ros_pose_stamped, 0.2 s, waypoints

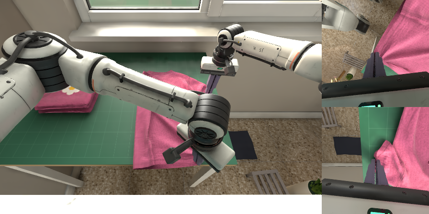R 592 -219 774, 0 0 -100, 14 99 0, 4. L 273 -117 820, 0 -14 -99, 76 64 -9, 3. Base. Head 0 55. Camera 142 0 1292, 57 0 -82, 0 -100 0
right_pose: {position: {x: 0.5922, y: -0.2190, z: 0.7744}, orientation: {x: -0.070, y: -0.998, z: 0.000, w: 0.000}}
right_gripper: {position: 0.0040}
left_pose: {position: {x: 0.2730, y: -0.1173, z: 0.8199}, orientation: {x: 0.420, y: 0.905, z: -0.063, w: 0.029}}
left_gripper: {position: 0.0027}
base: {forward: 0.0000, left: 0.0000, turn_left: 0.000}
head: {pan: -0.001, tilt: 0.962}

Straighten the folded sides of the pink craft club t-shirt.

right_pose: {position: {x: 0.5925, y: -0.2157, z: 0.7744}, orientation: {x: -0.069, y: -0.998, z: 0.000, w: 0.002}}
right_gripper: {position: 0.0051}
left_pose: {position: {x: 0.2727, y: -0.1171, z: 0.8199}, orientation: {x: 0.418, y: 0.906, z: -0.063, w: 0.029}}
left_gripper: {position: 0.0000}
base: {forward: 0.0001, left: 0.0000, turn_left: 0.000}
